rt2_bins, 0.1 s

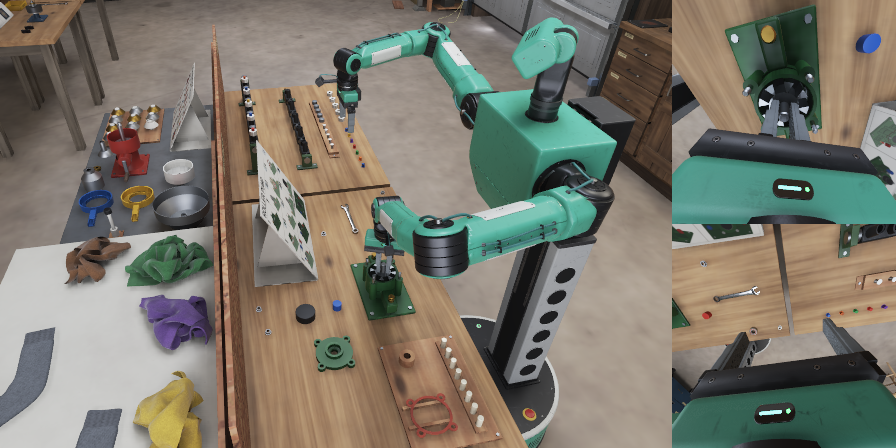R 437 -504 293, 0 0 -100, 0 -100 0, 110. L 449 17 87, 0 1 -100, 92 -39 0, 16. Base. Camera 818 1016 1083, -17 -76 -62, -98 22 1

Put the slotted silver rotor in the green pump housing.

0 128 128 128 128 128 128 0 128 128 127 128 128 128 255 128 128 128
